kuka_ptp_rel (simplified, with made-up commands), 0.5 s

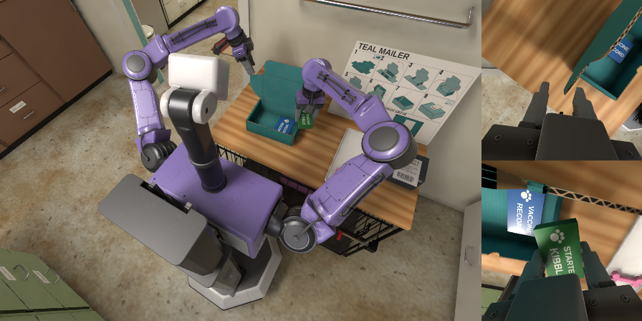R joints 135 24 56 91 -20 -96 53, 506 -101 125, -1 -1 -100, 45 -89 0, 54. L joints 137 39 57 81 -21 -91 -3, 581 183 217, 22 -29 -93, -89 -46 -6, 38. Torso joints 437. Base. Camera -126 -226 798, 43 31 -85, 50 -86 -7

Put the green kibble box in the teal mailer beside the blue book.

R: PTP_REL {A1 -4.06, A2 -22.74, A3 0.02, A4 -18.51, A5 8.39, A6 1.90, A7 19.82}
R: GRIP(50.0)
L: PTP_REL {A1 -0.03, A2 -0.13, A3 0.01, A4 -0.12, A5 0.05, A6 -0.05, A7 0.02}
